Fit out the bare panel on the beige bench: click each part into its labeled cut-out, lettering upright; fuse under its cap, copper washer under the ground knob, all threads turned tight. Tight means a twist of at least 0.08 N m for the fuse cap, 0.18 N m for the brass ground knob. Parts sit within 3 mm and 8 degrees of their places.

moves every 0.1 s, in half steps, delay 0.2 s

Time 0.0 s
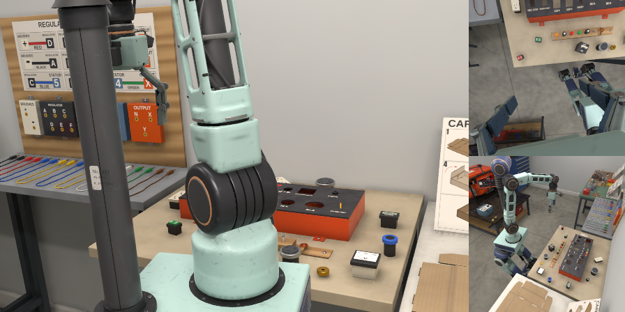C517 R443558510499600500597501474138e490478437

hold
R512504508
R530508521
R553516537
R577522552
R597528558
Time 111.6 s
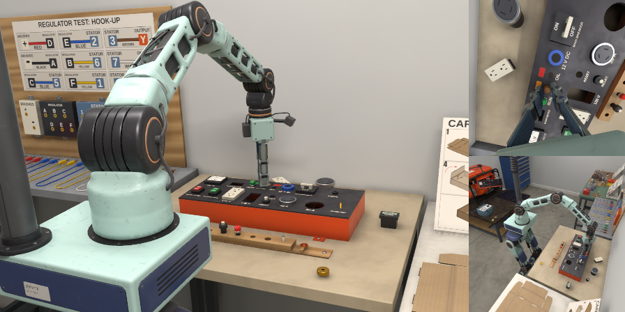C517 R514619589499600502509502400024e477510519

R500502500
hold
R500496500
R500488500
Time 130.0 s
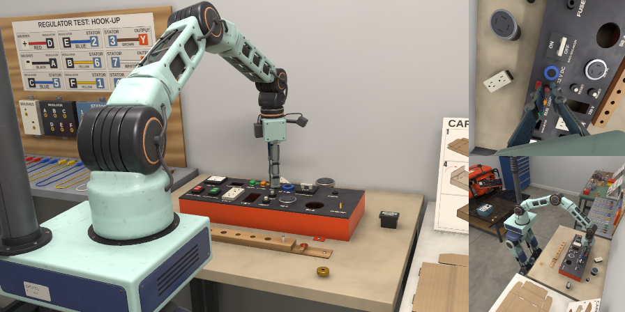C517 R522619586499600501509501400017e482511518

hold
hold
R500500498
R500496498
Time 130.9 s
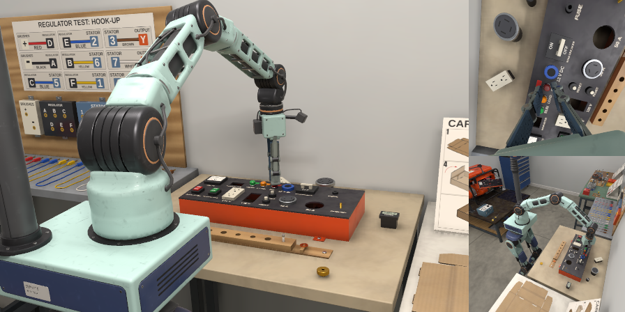C517 R522615586499600501509501400024e481509517

R500484500
hold
hold
R500500500
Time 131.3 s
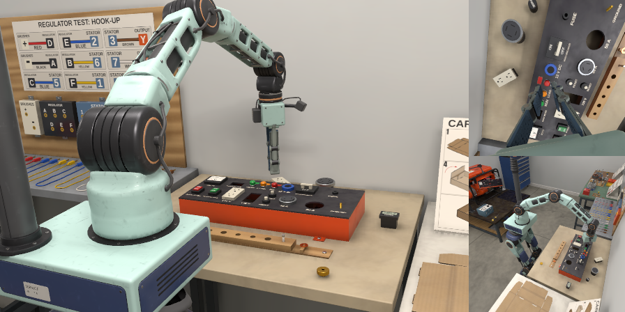C517 R522609586500600501509501400024e480506516

B503500500
B513502500
B528505500
B543508500
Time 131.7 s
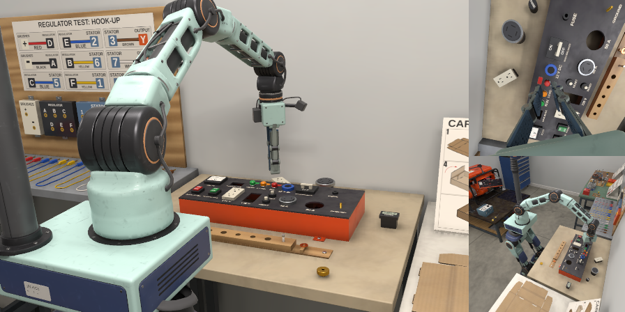C517 R522608586500600501509501400024e481506516

B551510500
B551510500
B543508500
B531505500
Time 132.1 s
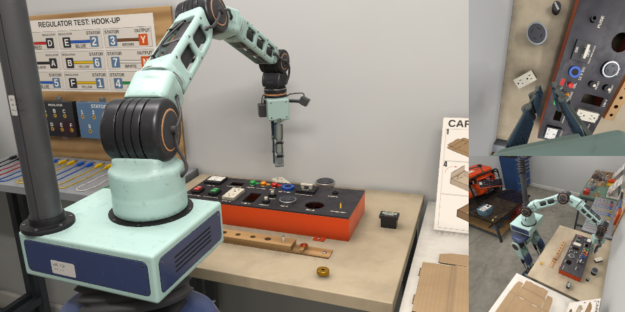C517 R527609605499600501509501400024e485506532

B515502500
hold
hold
hold
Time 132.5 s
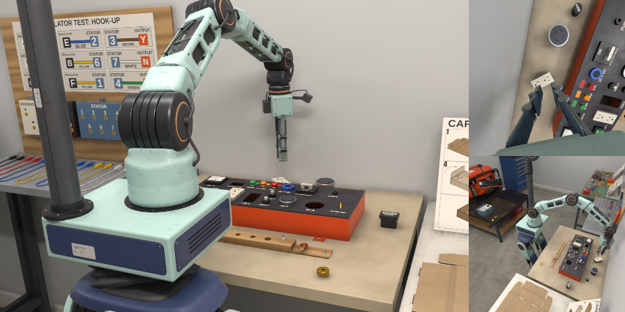C517 R530609616499600500509500400024e489506546

hold
hold
hold
R524506491500498500540
R552514479500496500540
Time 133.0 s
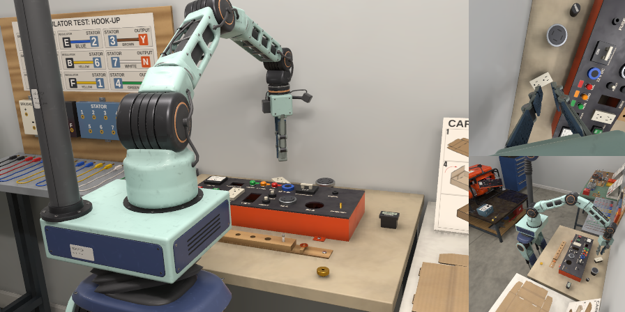C517 R530609615499600501509501400024e488506546

R585520466500496500540
R603524460500494500540
R603526460500494500531
R587526466500494500500
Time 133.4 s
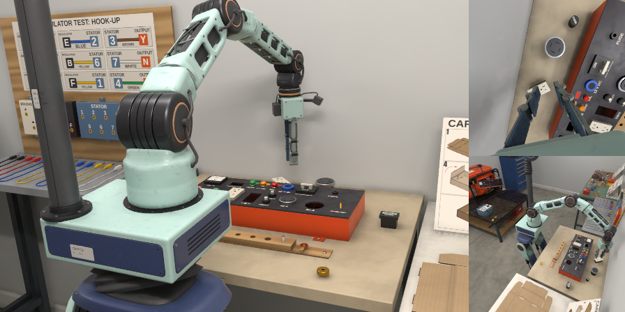C517 R540611611500600500511500401043e494508545

R561520477
R534516487500498500500
R512514494
R504510498
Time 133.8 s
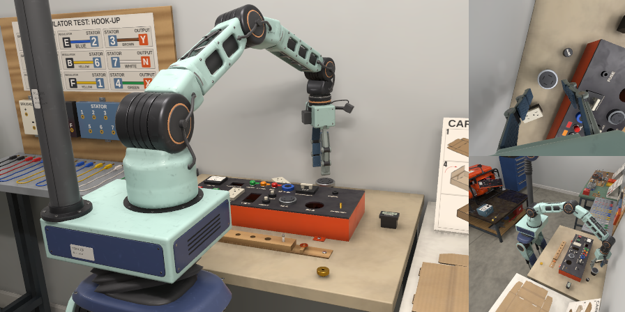C517 R557616604499600500515501401074e506514542

R500504500
hold
hold
R500516502
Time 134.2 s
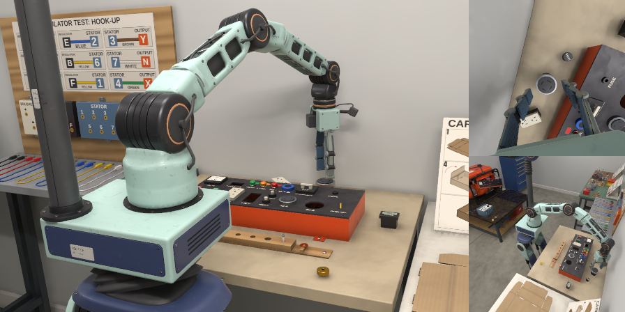C517 R560619603499600500516501401074e507516542

R500532502
R500534502
R502522500
R500514500
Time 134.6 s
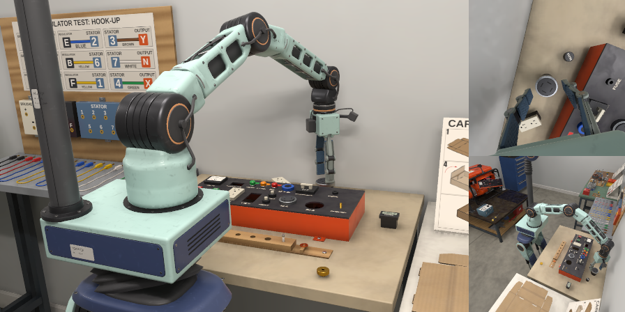C517 R560623603499600500516500401074e508518543

R500510500502500500471
hold
hold
hold
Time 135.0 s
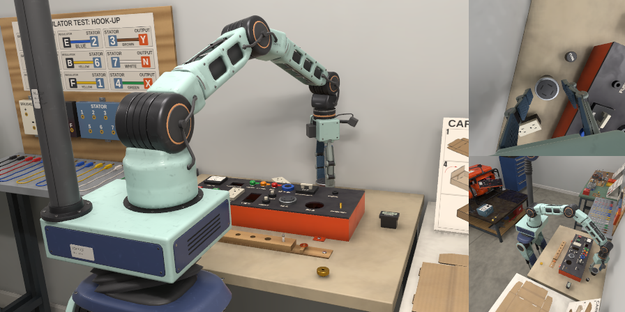C517 R560626603499600501516501401070e508520543

hold
hold
hold
hold
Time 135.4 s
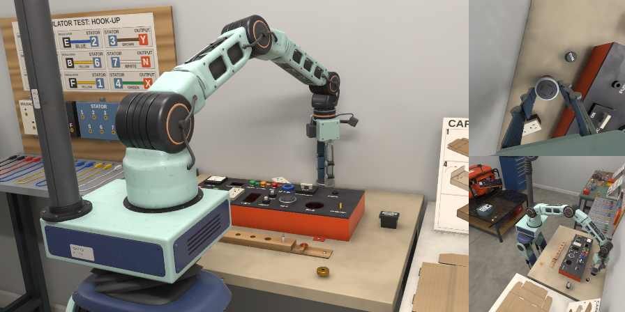C517 R560626603499600501516501401057e508519543

R500496500
R500474498
R498448492500498500500
R493420472500496500500
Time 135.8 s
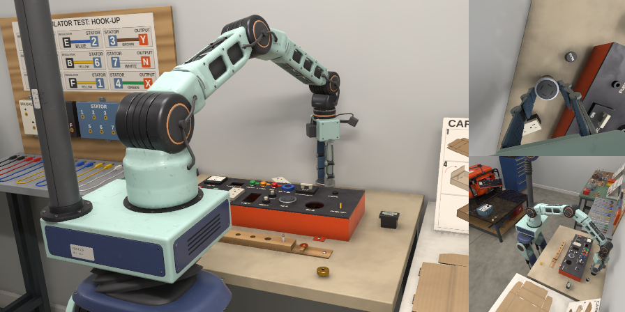C517 R560625603499600501516501401056e508519543

R485408448498494500500
R480414422498492500500
R474436401498490500500
R470462387498490500500
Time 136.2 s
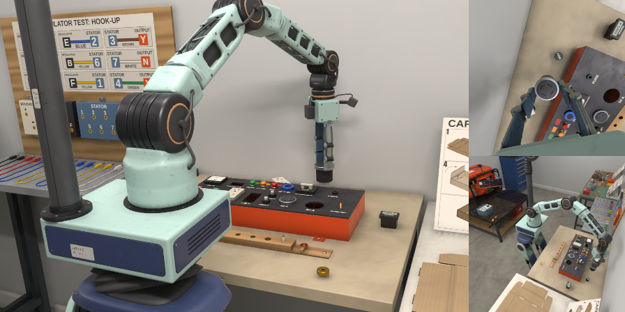C517 R558608595500600501519501402056e505505538

R469478381498488502500
R467488379498488502500
R469494381498488502500
R472510397498490500500
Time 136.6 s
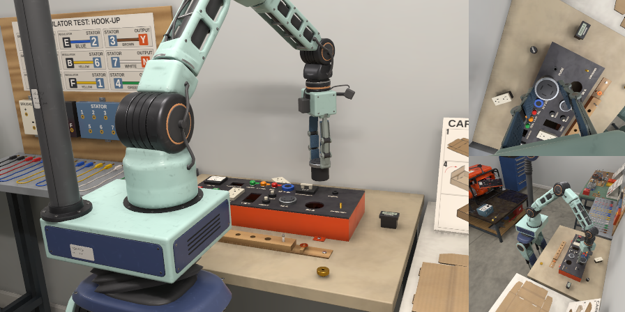C517 R552601574500600502526501403056e498484524

R478524420498492500500
R487530454498494502500
R494530482
R500522496
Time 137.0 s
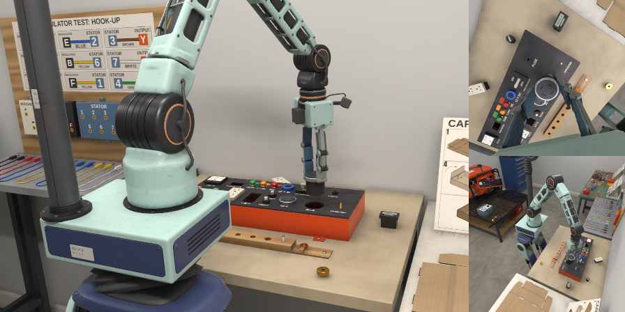C517 R545604551500600501534501406056e494474512

R500512500
R500502500
R500500500
hold
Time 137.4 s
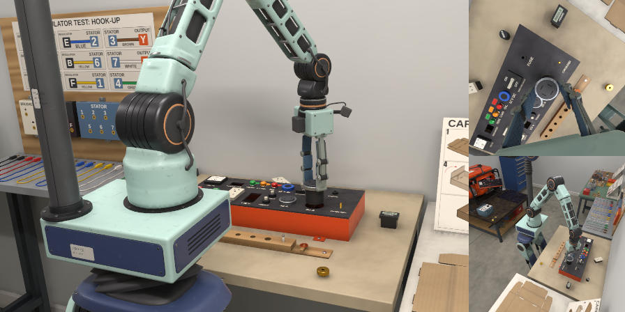C517 R545608550500600501535501406056e496476513

hold
R500502500
R500506500
R498510498
R498512498500502500500
R500512500
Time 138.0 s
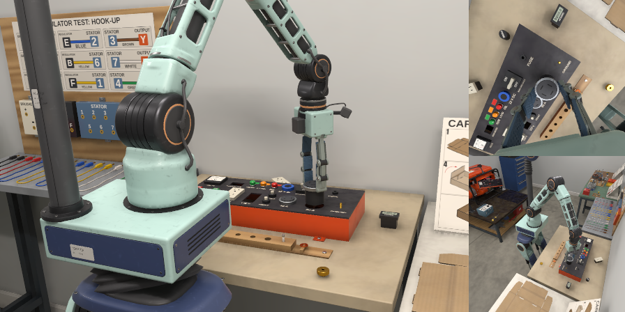C517 R545609550500600501535501406056e496476513

R500510500
R500510500
R500512500
R500512500
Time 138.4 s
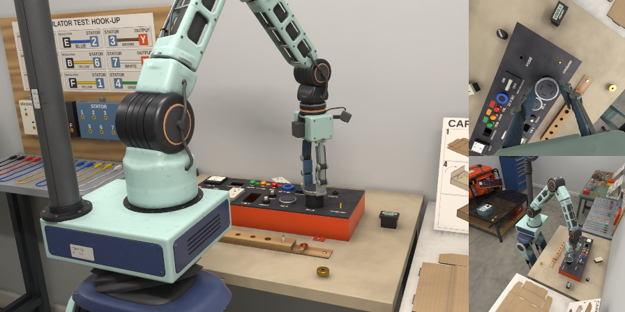C517 R545611549500600501534501406056e497477514

R500512500
R500510500
R500510500
R500510500
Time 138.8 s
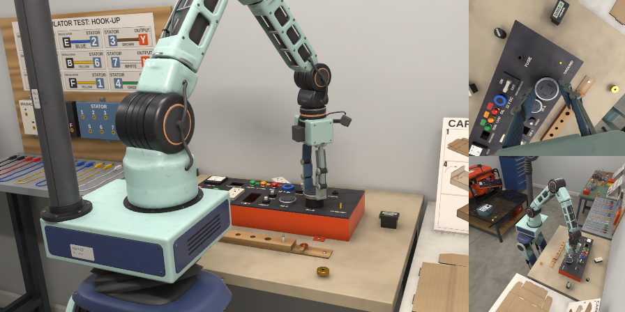C517 R545614549500600501534501406056e498478515

R500512500
R500512500
R500510500
R500510500
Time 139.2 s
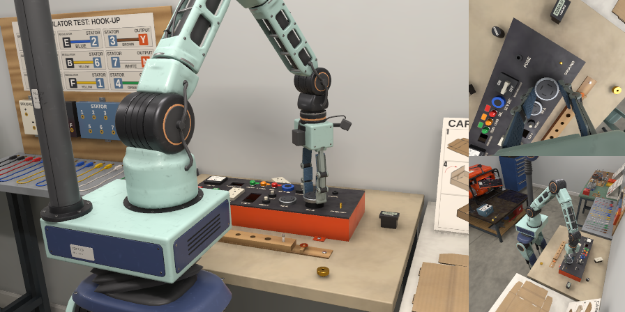C517 R545616550500600501534501406056e499480516

R500510498
R500510500
R500512500
R500512500
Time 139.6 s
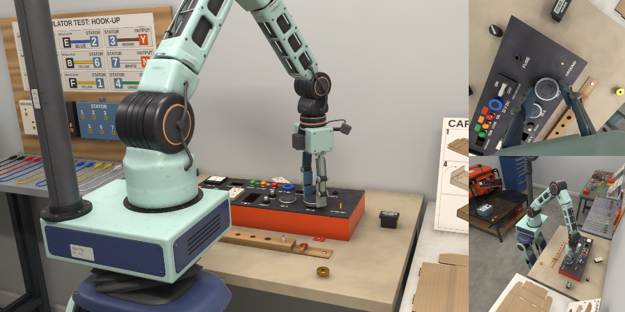C517 R545619550500600501534501406056e501481517

R500512500
R500518500
R500522500
R500526500
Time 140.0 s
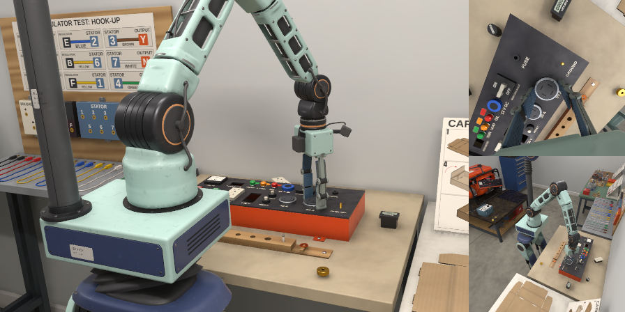C517 R545620549500600501534501406056e501482518

R500530498
R502502502
R500502500
hold
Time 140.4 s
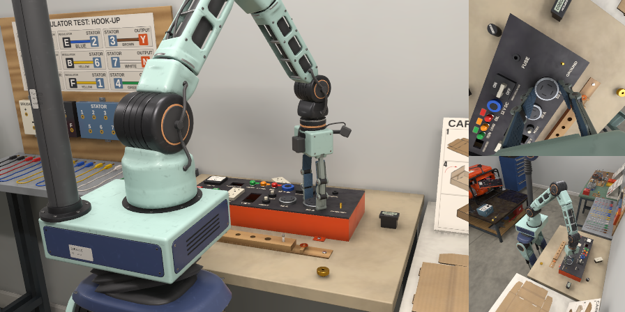C517 R545620550500600501534501406056e502482518

hold
hold
hold
R500498498
R500496498
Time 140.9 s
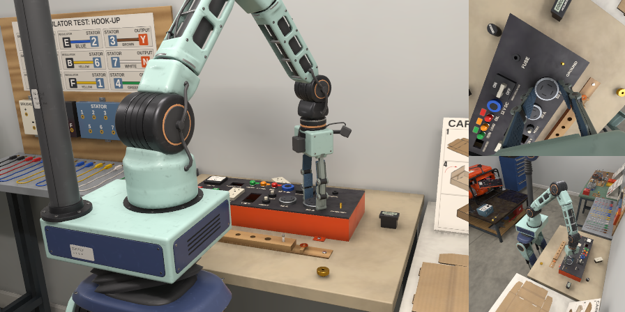C517 R545620550500600501534501406056e501482518

hold
hold
R500498500
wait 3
R500500498500500500510
R500498498500500500508
hold
